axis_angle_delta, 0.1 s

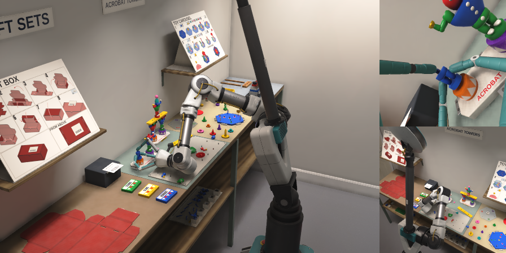R 730 93 59, 100 -9 -3, -3 0 -100, 25, tips 0 -18 166, 16 10 167, -16 10 167. Camera -229 1682 1002, 35 -84 -40, -92 -39 0

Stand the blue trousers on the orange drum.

position: 0.0 0.0 -0.1; gripper: 1.0; thumb: 0.0 0.2 -0.1; index: -0.4 -0.2 -0.2; middle: 0.3 -0.1 -0.1
